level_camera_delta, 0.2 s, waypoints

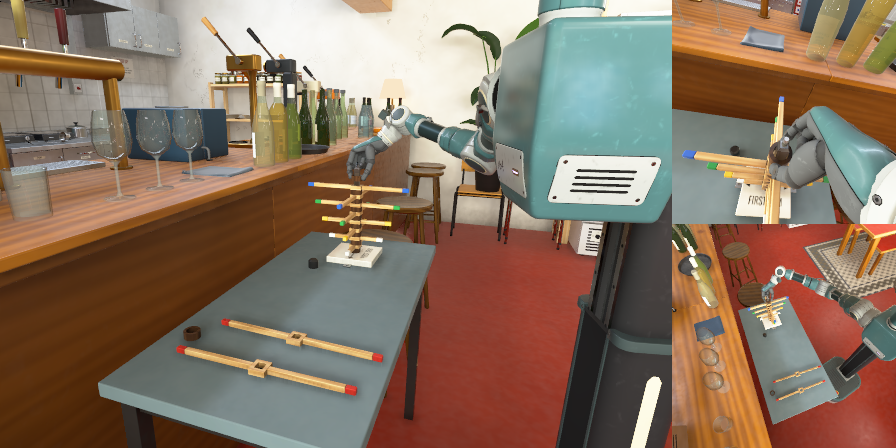R 68 210 1287, -25 91 -34, -83 -2 56, 19, tips 15 22 124, 15 67 126, 6 45 63, -10 42 57, -22 42 51. Base. Camera 1215, 0 28 96, 100 -1 0

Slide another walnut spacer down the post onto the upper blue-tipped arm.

R500512500500500500485t500502500i500498500m500500500r500500500l500500500 B500500500
